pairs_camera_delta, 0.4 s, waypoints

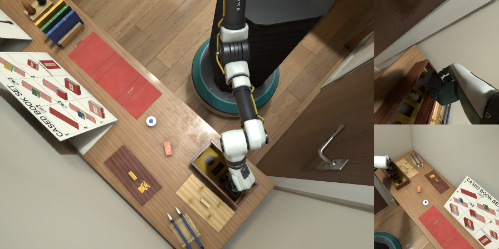R 167 202 969, -27 43 86, 72 68 -11, 21, tips 16 33 123, 16 93 127, 7 45 63, -10 43 56, -22 41 51. Base. Camera 1084, 0 -16 -99

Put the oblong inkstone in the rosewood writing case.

position x=+3 y=+8 z=+32 rotation rx=+4.5 ry=+1.4 rz=-0.3 grip=-15 thumb thumb_x=+2 thumb_y=+18 thumb_z=-7 index index_x=+0 index_y=-19 index_z=+1 middle middle_x=+0 middle_y=+0 middle_z=+0 ring ring_x=+0 ring_y=-1 ring_z=+0 little little_x=+1 little_y=-1 little_z=+1 | base forward=+0 left=+0 turn_left=+0.0
